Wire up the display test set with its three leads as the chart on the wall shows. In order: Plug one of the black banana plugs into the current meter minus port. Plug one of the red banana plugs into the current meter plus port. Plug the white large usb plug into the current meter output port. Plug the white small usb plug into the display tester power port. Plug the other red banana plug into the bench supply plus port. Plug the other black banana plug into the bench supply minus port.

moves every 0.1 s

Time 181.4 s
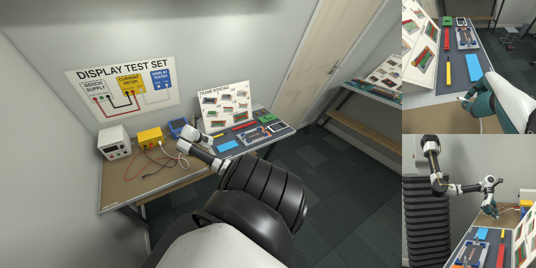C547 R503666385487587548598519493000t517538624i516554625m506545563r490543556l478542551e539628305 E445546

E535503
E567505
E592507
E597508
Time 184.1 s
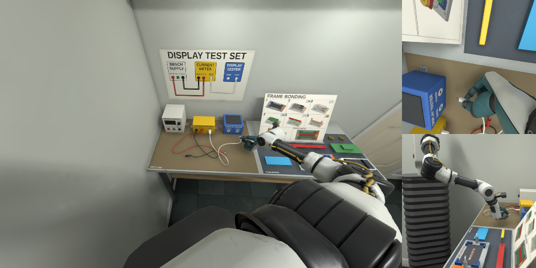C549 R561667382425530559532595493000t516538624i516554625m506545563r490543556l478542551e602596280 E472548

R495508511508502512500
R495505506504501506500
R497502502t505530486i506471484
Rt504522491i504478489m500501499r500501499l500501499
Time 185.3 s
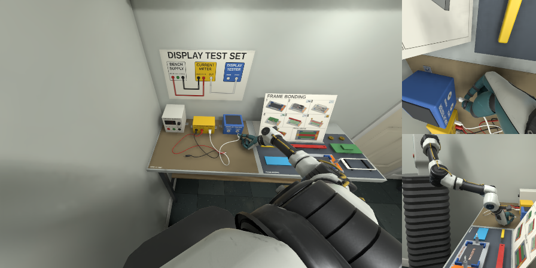C549 R561670390420510560508600494000t516538625i516554625m506546562r490543555l477542551e591606287 E472548

R498501510497499505500
R498500507
hold
R500499501
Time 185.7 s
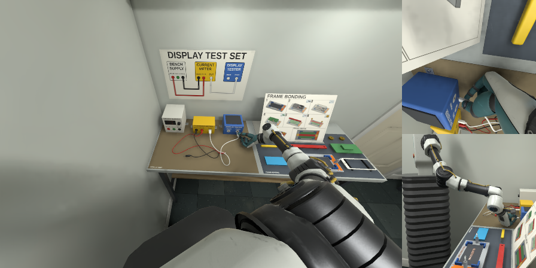C549 R560671394419507559503600491000t516538625i516554625m506546562r490543555l477542551e586608292 E472548

hold
hold
R499498499
R499498499501500500500
R499498500502500501500
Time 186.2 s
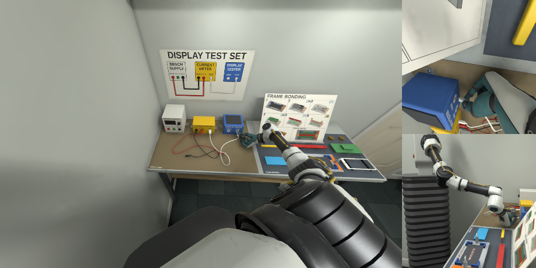C549 R560671394419507559503600492000t516538625i516554625m506546562r490543555l477542551e585608293 E472548

R499498501503500502500
R499498502503500502500t504520492i503481491m500499501r500500501l501500500
Rt505524490i505477488
R499500502t505527488i504473486
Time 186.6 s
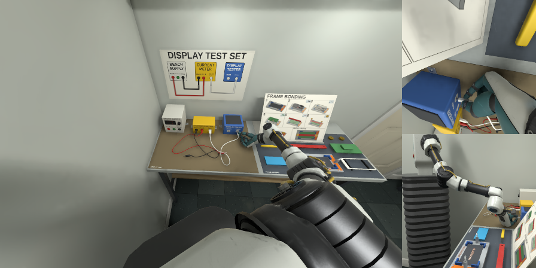C549 R561671395419504559501600495000t517538625i519554625m506545562r490543556l478542551e585608294 E472548

R499500502t505531485i504470483
R499500502t505534482i507468481
R499500502t506537480i508465478
hold
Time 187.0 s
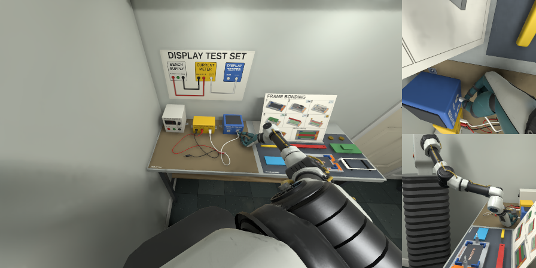C548 R561671396420505559502600494000t517538624i516554625m507545563r490543556l478542551e584608295 E472548

hold
R499499500501500498500
R498498498501500495500
hold
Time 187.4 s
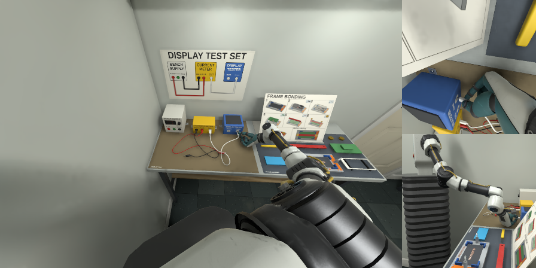C549 R561671395420507559505600494000t517538624i516554625m507545563r490543556l478542551e585608293 E472548

Rt506534483i508468481
Rt504526488i505474486m500501499r500500499
R498497500t504518493i504482492l500501499
Rt503517494i503483493
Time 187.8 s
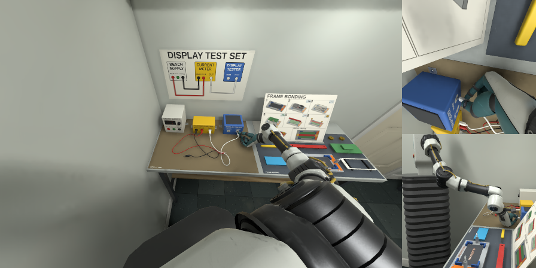C549 R560671395420508559506600495000t518538624i516554625m507546562r490543555l478542550e586608292 E472548

R499498501
R499498502t504520492i504481491m500499501l501499501
Rt504524490i505478489
Rt504528488i505474487
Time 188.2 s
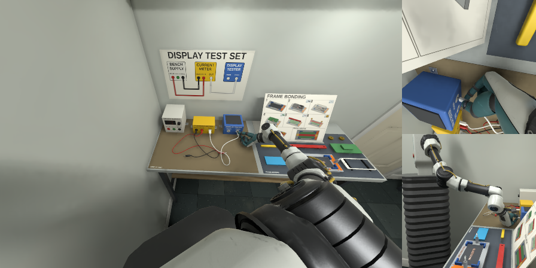C549 R561671396420508559506600495000t517537625i516554625m507545562r490543555l478542550e585608293 E472548

Rt505531485i506471484
Rt506534482i507468481
Rt506537480i508465478
hold
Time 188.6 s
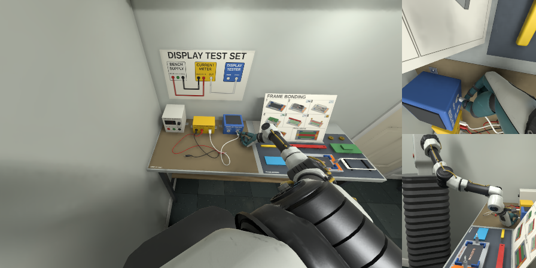C549 R561671396420508559506600495000t517538624i516554625m507545563r490543555l478542551e585608293 E472548

R499498502
R498498503
R498498504
R497498505
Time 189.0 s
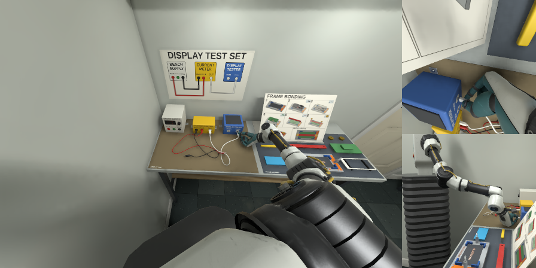C549 R561671396420508559506600495000t516539624i516554625m507545563r490543555l478542551e584608294 E472548

R497498506
R497498506
R498497507
R498497507
